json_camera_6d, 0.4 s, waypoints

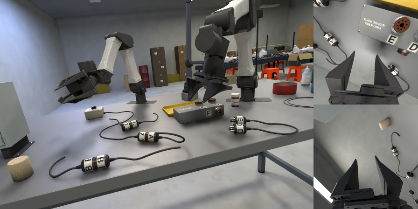R -345 -32 604, 1 31 -95, 41 87 28, 50. L 142 -22 586, -19 96 22, 94 11 32, 58. Camera 250, -12 -96 -26
{"right": {"position": [-0.345, -0.032, 0.604], "rotation": [-0.912, 0.392, 0.121, 0.410, 0.867, 0.283], "gripper": 0.050}, "left": {"position": [0.142, -0.022, 0.586], "rotation": [-0.280, -0.272, 0.921, 0.941, 0.113, 0.319], "gripper": 0.058}}

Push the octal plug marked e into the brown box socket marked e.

{"right": {"position": [-0.344, -0.032, 0.604], "rotation": [-0.912, 0.392, 0.119, 0.410, 0.867, 0.284], "gripper": 0.050}, "left": {"position": [0.198, -0.017, 0.571], "rotation": [-0.614, -0.375, 0.694, 0.752, -0.011, 0.659], "gripper": 0.058}}
